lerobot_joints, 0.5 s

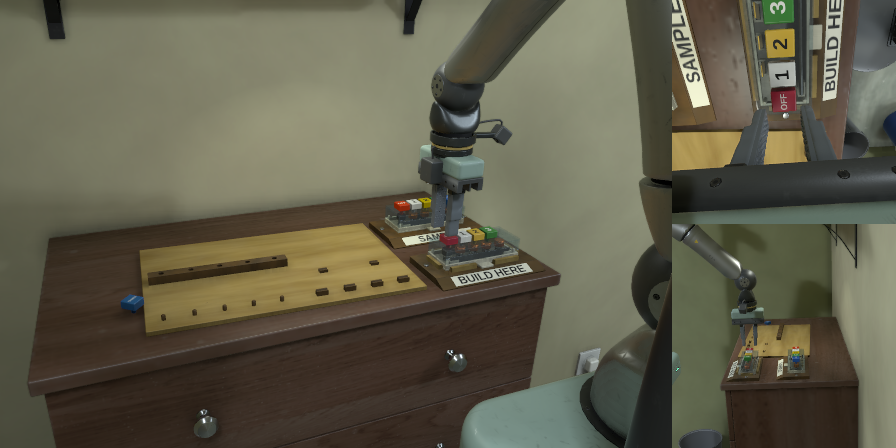R joints -19 12 -14 122 4 46 89, 439 43 82, 0 0 -100, -100 -5 0, 30. Torso joints 563. Base. Camera -296 517 433, 86 -33 -38, -35 -94 2
{"j1.pos": -19.2, "j2.pos": 12.3, "j3.pos": -14.4, "j4.pos": 121.9, "j5.pos": 4.1, "j6.pos": 46.4, "j7.pos": 89.2, "grip.pos": 27, "t1.pos": 562.9, "forward.pos": 0.0, "left.pos": 0.0, "turn_left.pos": 0.0}

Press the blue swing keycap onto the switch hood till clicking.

{"j1.pos": -29.3, "j2.pos": 16.6, "j3.pos": -7.3, "j4.pos": 114.7, "j5.pos": 2.6, "j6.pos": 48.9, "j7.pos": 95.0, "grip.pos": 32, "t1.pos": 562.9, "forward.pos": 0.0, "left.pos": 0.0, "turn_left.pos": 0.0}
